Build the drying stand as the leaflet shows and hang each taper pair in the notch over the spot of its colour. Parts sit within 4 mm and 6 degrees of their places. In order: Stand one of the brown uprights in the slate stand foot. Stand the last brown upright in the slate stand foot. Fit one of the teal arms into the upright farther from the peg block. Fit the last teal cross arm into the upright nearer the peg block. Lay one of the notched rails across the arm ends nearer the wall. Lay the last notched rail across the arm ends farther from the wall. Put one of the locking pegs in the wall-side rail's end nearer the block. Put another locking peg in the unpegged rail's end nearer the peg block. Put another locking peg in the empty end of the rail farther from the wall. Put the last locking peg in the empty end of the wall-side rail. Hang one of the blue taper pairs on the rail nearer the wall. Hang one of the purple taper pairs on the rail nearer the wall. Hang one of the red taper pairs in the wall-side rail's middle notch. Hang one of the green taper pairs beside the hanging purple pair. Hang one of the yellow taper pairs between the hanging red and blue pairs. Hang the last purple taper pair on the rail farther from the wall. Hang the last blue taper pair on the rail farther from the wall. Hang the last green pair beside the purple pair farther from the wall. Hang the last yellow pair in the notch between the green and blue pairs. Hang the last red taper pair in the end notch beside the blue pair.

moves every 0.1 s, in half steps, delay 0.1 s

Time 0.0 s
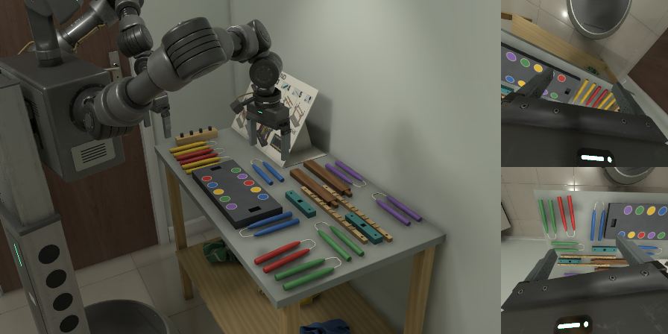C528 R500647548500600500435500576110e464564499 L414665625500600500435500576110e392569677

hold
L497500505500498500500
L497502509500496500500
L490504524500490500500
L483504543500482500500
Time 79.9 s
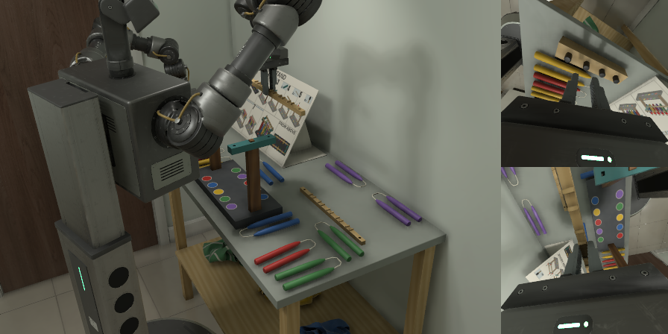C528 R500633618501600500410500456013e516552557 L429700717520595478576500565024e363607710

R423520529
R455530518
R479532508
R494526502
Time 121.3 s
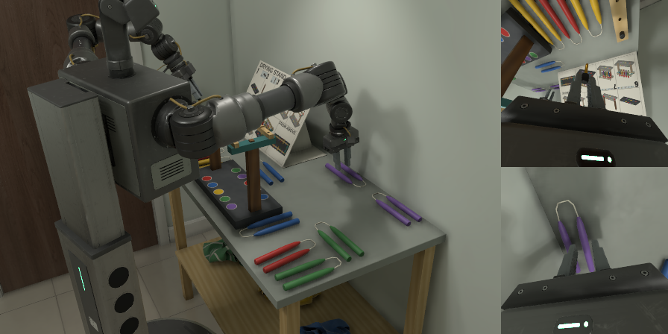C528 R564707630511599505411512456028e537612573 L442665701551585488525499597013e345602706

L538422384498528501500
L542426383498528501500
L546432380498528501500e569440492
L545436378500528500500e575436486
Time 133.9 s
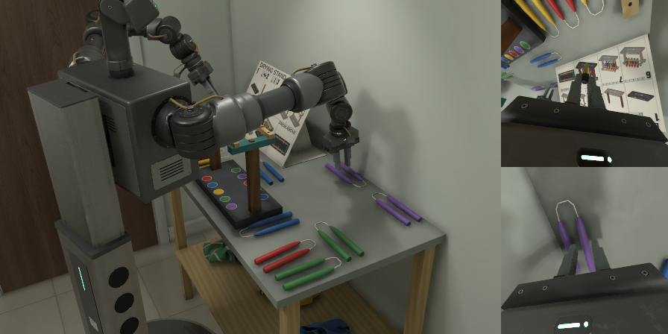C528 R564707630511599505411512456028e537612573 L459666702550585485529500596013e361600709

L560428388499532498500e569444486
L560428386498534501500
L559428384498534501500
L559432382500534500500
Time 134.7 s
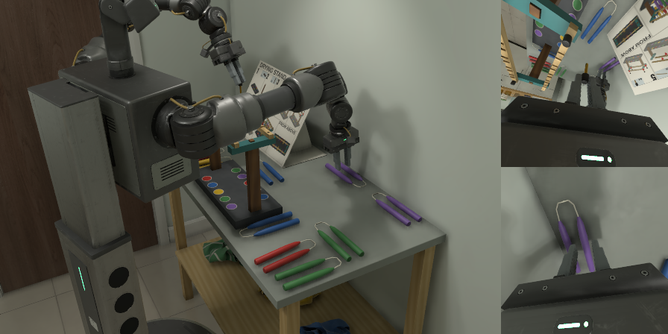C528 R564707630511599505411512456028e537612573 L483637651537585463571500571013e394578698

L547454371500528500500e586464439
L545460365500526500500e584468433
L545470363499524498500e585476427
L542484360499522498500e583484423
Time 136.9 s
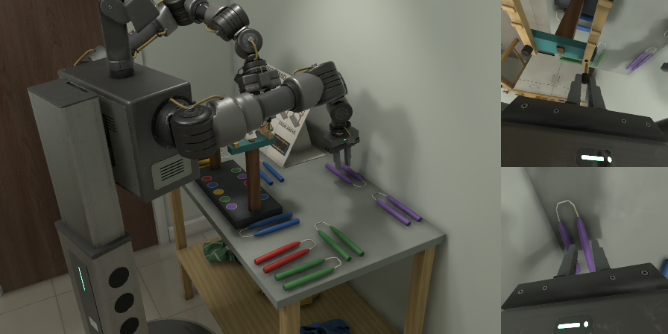C528 R564707630511599505411512456028e537612573 L502641585523586454590500544013e440575661

L498510501
L500512500
L500512500
L500510500
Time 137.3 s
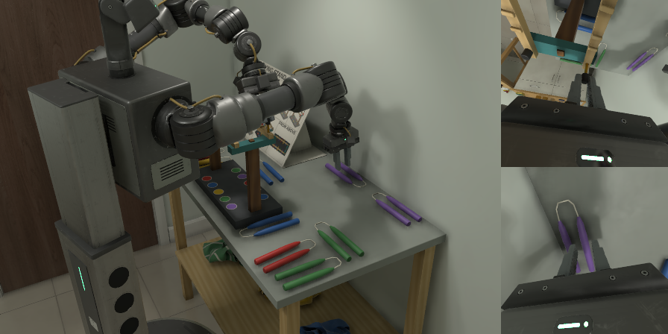C528 R564707630511599505411512456028e537612573 L502643585523585453590500544013e440576662

L500508500
L500508500
L500508500
L500510500
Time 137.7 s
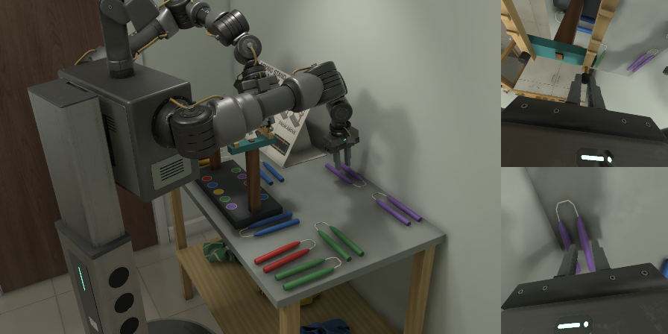C528 R564707630511599505411512456028e537612573 L502645585524585453590500544013e441578662

L500512500
L500512500
L500510500
L500510500
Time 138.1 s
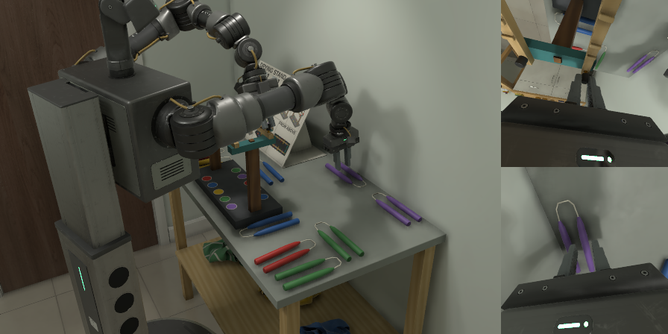C528 R564707630511599505411512456028e537612573 L502648585523585453590500544013e442579663

L499510498
hold
hold
L498502501
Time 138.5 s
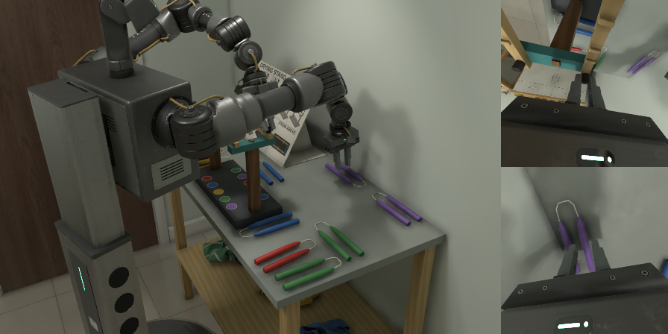C528 R564707630511599505411512456028e537612573 L502649585524585453590500544013e442581663

hold
L500502500500500500515
hold
hold
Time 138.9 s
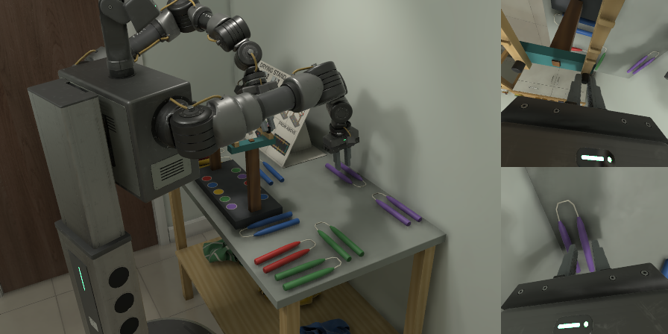C528 R564707630511599505411512456028e537612573 L502649585524585453590500544013e442581663

hold
hold
hold
L497494503
L495488506
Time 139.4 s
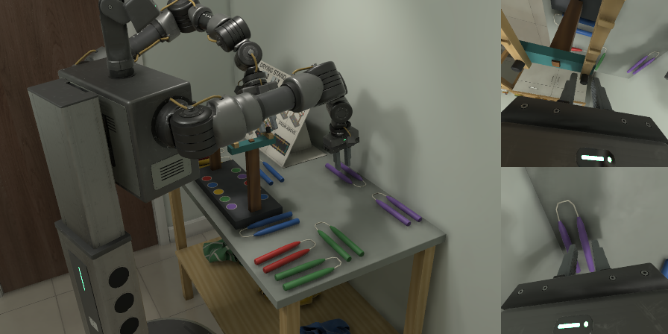C528 R564707630511599505411512456028e537612573 L502650585524585453590500544028e442581663

L493478512
L491468519
L491460532
L492460548e465472523
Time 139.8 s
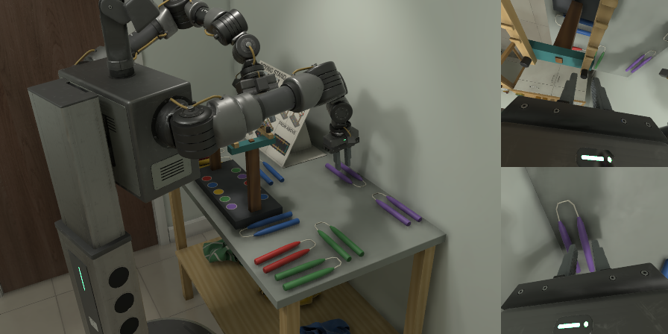C528 R564707630511599505411512456028e537612573 L501644588524585453590500544028e439578665

L494464579500502500500
L495476610502502501529
L493500631508502506500
L493522638515502508500
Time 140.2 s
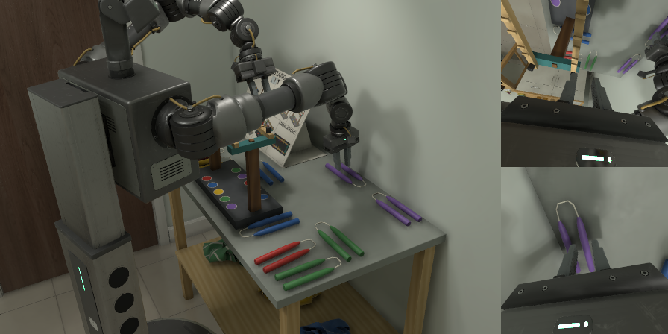C528 R564707630511599505411512456028e537612573 L500638608523586454590500543031e430574673

L491544632522502510500e481486508
L490560626527502513500
L487574619529502514500
L483588611532502516500
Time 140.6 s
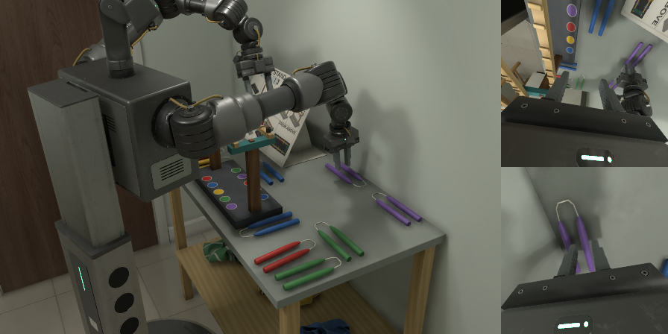C528 R564707630511599505411512456028e537612573 L498648637515594468591500542057e425572676

L482600599531502514500
L481608589529502512500
L481620575527500513500e536546494
L482626558524500510500e538554493
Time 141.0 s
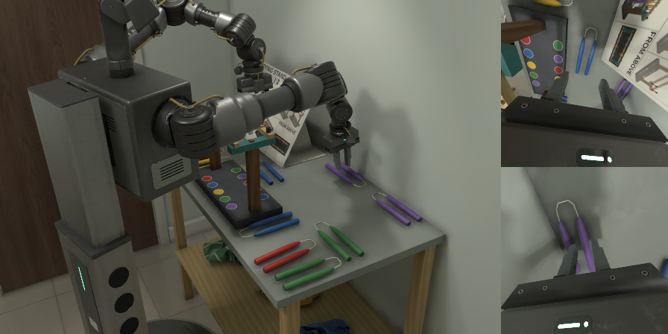C528 R564707630511599505411512456028e537612573 L494670658505599488591500541057e430578676

L485628540519500507500e535570500
L489622526512500505500e531592512
L494600514507500502500
L497574505
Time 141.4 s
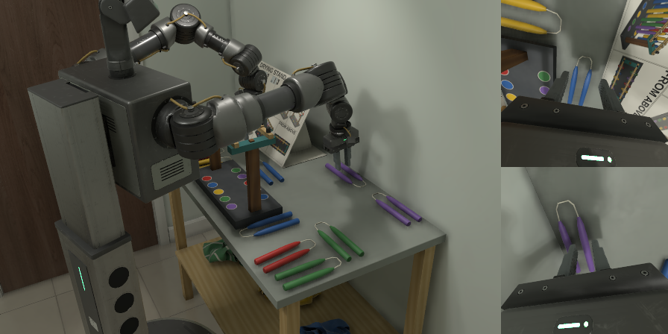C528 R564707630511599506411512456028e537612573 L491697666499600499591501541057e438593676

L499552498
L499532498e504534505
L500518500e500524506
L500512500e496516507
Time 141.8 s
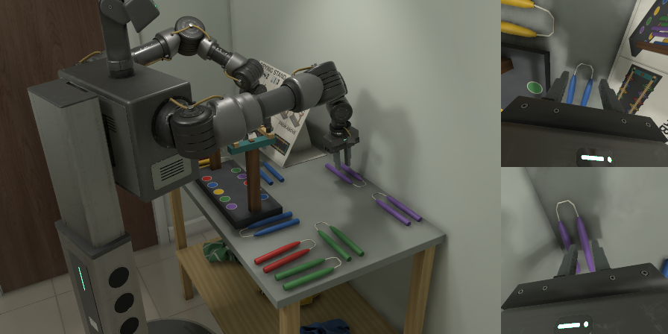C528 R564707630511599506411512456028e537612573 L491707666499600500591500541057e440603677

Le501512502
hold
hold
hold
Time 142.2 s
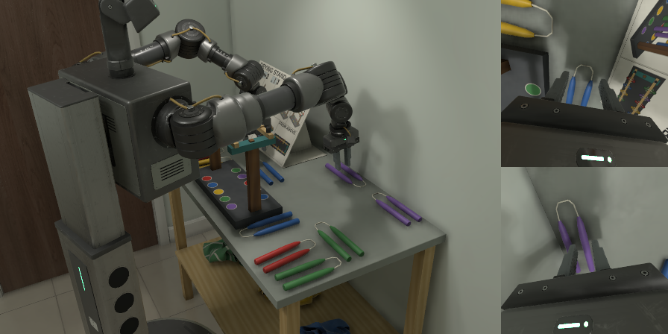C528 R564707630511599505411512456028e537612573 L491708666500600500591500541057e440606678

hold
hold
L500506500
L500516500
L499530498
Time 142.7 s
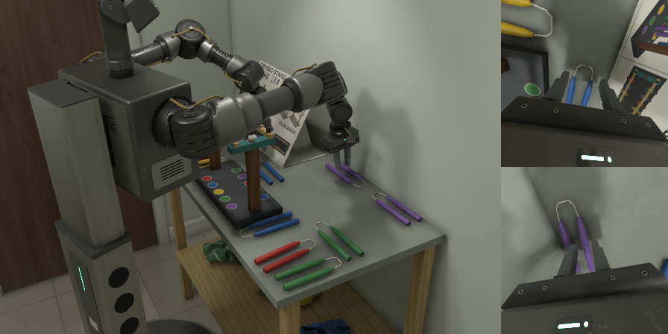C528 R564707630511599505411512456028e537612573 L491709666500600500591500541057e440606678

L499538498
L500538500499500498500
L500532500
L500524500
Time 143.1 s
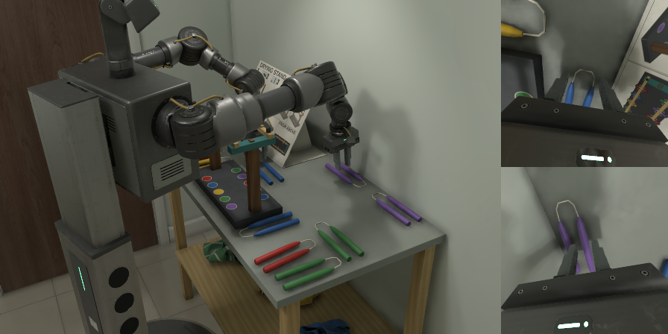C528 R564707630511599505411512456028e537612573 L491717666500600500591500541057e441612678

L500514500
L500506500
hold
hold
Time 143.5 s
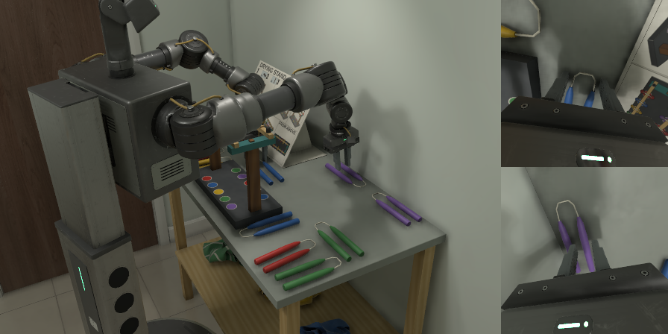C528 R564707630511599505411512456028e537612573 L492719666501600500591500541057e441615677

L498498501500500500485
hold
L500500500
hold
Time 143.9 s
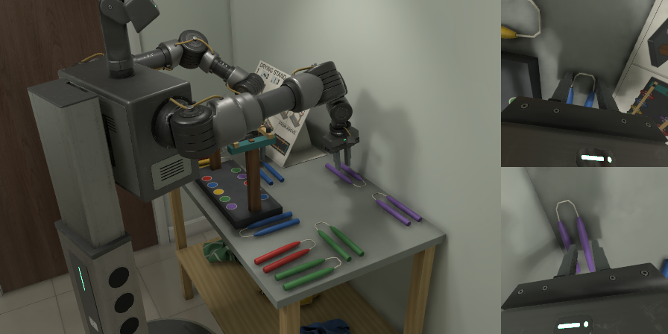C528 R564707630511599505411512456028e537612573 L491719666501600500591500541044e441615678

L500500500500500500497
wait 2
L499490498
L501478496
L504458493
L505442488
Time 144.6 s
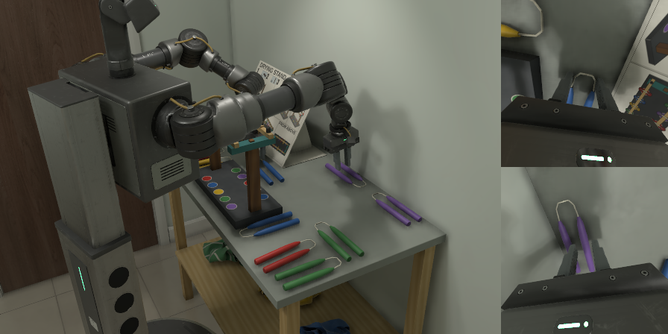C528 R564707630511599505411512456028e537612573 L492717666501600500591499541043e441613678

L508428479e501444489
L512428469
L518428461
L519436459
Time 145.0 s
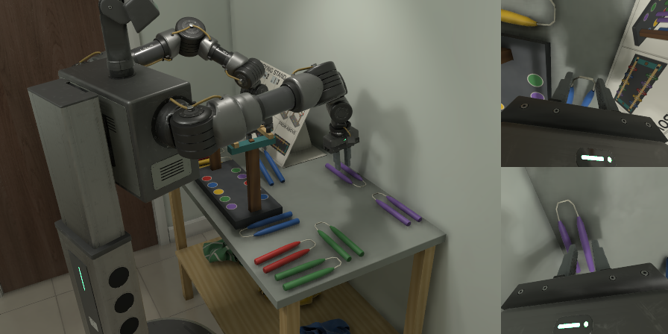C528 R564707630511599505411512456028e537612573 L493703661501600500591499541043e441603676

L519446459
L516460464500500500490
L511474474500500500490
L506484486500500500490
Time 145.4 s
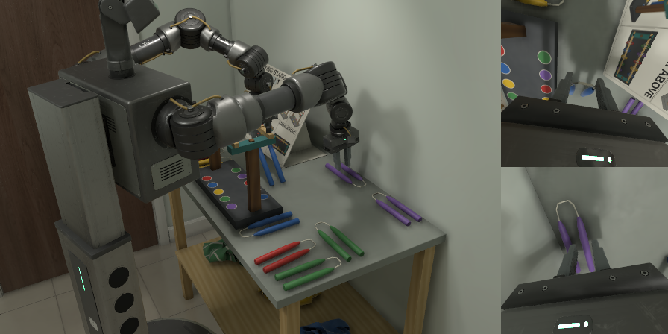C528 R564707630511599505411512456028e537612573 L497691653501600500591499541043e443595670

L504492493
hold
L500500500
hold
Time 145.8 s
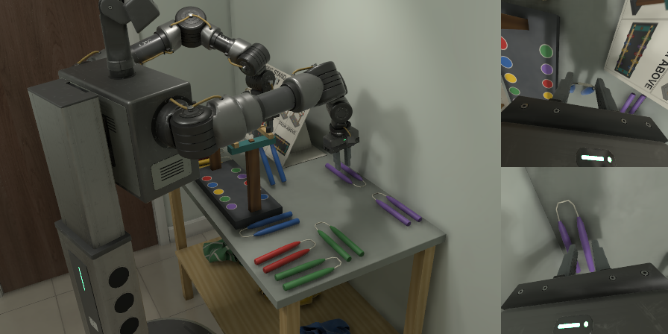C528 R564707630511599505411512456028e537612573 L498689651501600500591499541042e444594669

hold
L500494500
L500486500
L500472500500504500500
L498458501502510501500
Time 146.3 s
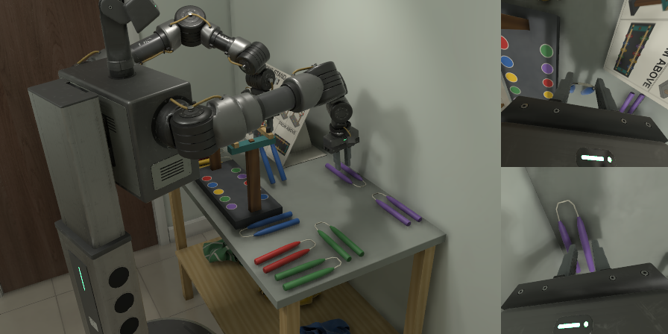C528 R564707630511599505411512456028e537612573 L498687651501600500591499540042e444593669

L496436499509526503500
L496418499516542506500e500424450
L494410500523554506500
L494414500526560503500
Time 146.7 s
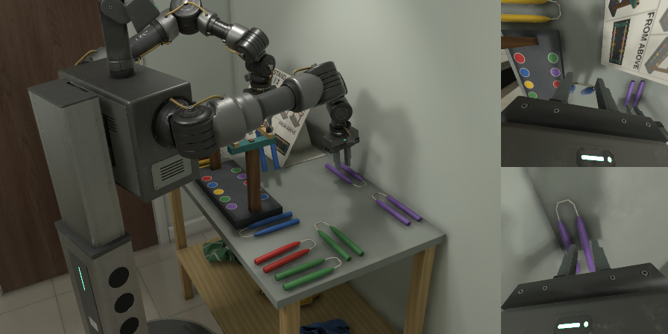C528 R564707630511599505411512456028e537612573 L498672651499600509598499518042e443582663

L494418502527562500500
L494420502526562496500
L498418499525564493500
L498420494522566491500
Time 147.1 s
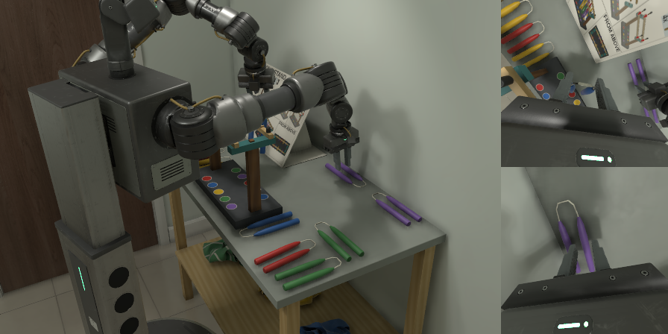C528 R564707630511599505411512456028e537612573 L497654651510596528595499470042e438565653

L499422490520564490500e441434491
L500422485519564486500e433438499
L501422481516566485500e427448514
L501424477512566484500e424458525
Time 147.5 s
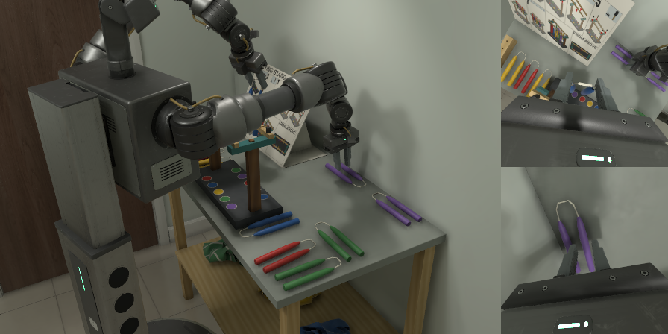C528 R564707630511599505411512456028e537612573 L496637648533589532570500428042e425551651

L502422472510568484500
L502426466507568483500
L502426458504568484500
L500426452502568487500
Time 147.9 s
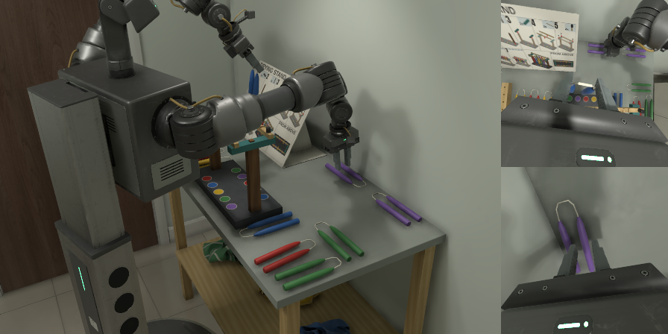C528 R564707630511599505411512456028e537612573 L497620641557581514525500403042e408543659

L500430446501570489500
L500434437498572492500e465512536
L500440429499572496500
L499444421499570498500
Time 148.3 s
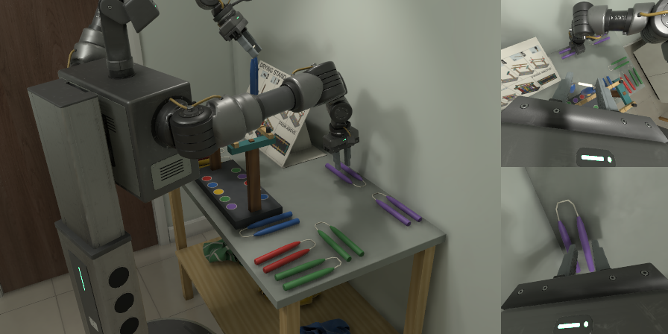C528 R564707630511599505411512456028e537612573 L496605629562577483473500404042e397545668

L502456410500570500500
L503468405500568500500
L504488403498562501500
L503508405498558501500
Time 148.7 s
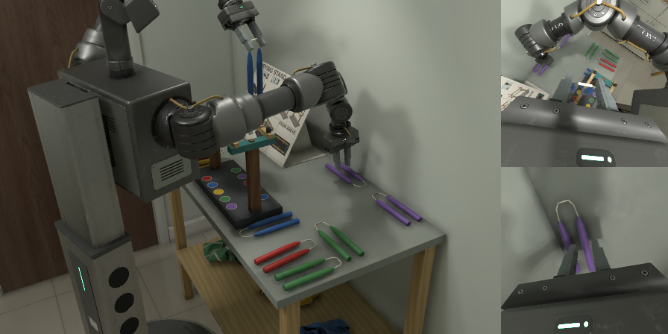C528 R564707630511599505411512456028e537612573 L496597609545577455429500430042e402547668

L503526426500544500500
L501534454500530500500
L499534477500518500500
L498530492500508500500e513508500
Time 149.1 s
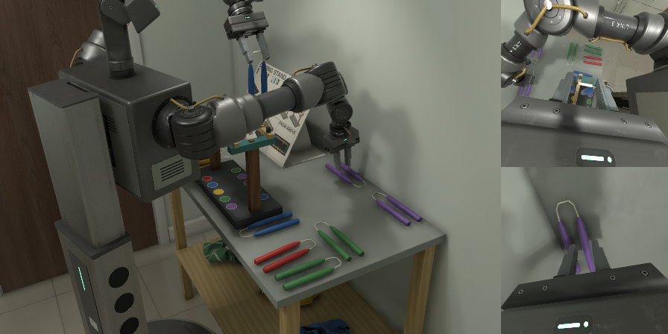C528 R564707630511599505411512456028e537612573 L497602595529577443411500454042e414550664

L498520499e504502501
L498510501e501502502
L500506500500500500500e501502502
hold
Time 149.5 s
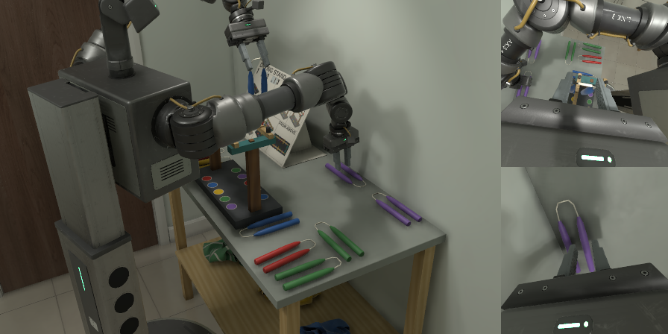C528 R564707630511599505411512456028e537612573 L497606595528577443410500456042e416552664

hold
hold
hold
L500502500498500499500
L501508498
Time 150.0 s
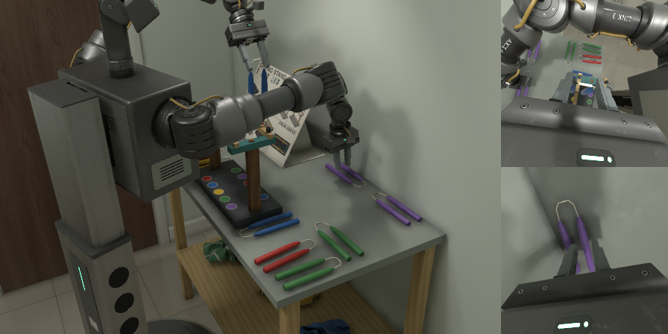C528 R564707630511599505411512456028e537612573 L497607595528577442410500456042e416552664

L503522497496500499500
L503538497
L502552499
L500562500
